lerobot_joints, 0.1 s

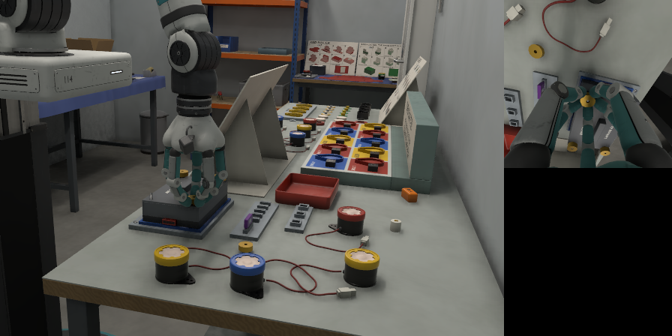R joints 16 31 126 1 23 -157, 453 -113 871, 0 0 -100, -77 63 0, 20, tips 0 -18 146, 17 -6 146, 10 15 145, -10 14 145, -17 -6 145. Torso joints 734. Base. Camera 761 -900 1168, -24 93 -28, 97 26 4
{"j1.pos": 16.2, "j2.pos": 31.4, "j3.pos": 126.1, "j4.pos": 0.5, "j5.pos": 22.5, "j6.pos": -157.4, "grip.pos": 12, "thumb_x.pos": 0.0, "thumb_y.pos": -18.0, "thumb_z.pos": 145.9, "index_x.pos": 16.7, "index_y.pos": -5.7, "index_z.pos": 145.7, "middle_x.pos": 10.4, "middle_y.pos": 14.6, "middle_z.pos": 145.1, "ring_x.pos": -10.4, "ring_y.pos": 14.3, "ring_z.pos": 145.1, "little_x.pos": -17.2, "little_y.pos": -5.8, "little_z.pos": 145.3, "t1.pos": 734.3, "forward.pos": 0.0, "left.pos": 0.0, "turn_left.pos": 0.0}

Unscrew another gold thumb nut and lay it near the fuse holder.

{"j1.pos": 16.2, "j2.pos": 31.4, "j3.pos": 126.1, "j4.pos": 0.4, "j5.pos": 22.6, "j6.pos": -162.9, "grip.pos": 13, "thumb_x.pos": 0.0, "thumb_y.pos": -18.8, "thumb_z.pos": 145.9, "index_x.pos": 17.3, "index_y.pos": -5.1, "index_z.pos": 145.8, "middle_x.pos": 10.3, "middle_y.pos": 15.6, "middle_z.pos": 145.1, "ring_x.pos": -10.5, "ring_y.pos": 14.9, "ring_z.pos": 145.6, "little_x.pos": -17.7, "little_y.pos": -5.8, "little_z.pos": 145.8, "t1.pos": 734.4, "forward.pos": 0.0, "left.pos": 0.0, "turn_left.pos": 0.0}
